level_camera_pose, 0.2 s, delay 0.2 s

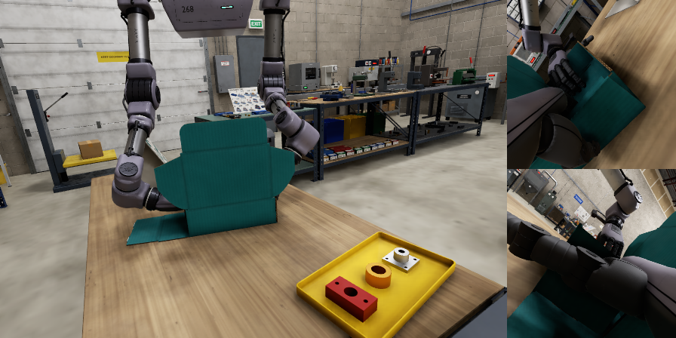R -176 381 730, 48 88 -1, 87 -48 14, 58, tips 123 11 37, 24 85 126, 5 84 124, -14 85 122, -36 86 110. L 32 351 767, -1 97 -25, 98 6 20, 5, tips 15 -47 123, 22 -66 124, 5 -67 124, -13 -67 121, -32 -68 109. Base. Camera 378, -2 30 95, 100 7 0
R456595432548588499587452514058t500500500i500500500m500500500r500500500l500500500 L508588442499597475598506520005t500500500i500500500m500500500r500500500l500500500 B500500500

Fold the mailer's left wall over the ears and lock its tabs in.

R456597434547588499588454513043t501501501i500496500m500497500r500501500 L507588442500596473598506520009t500501499i500497500m500498500r500498500l500497500
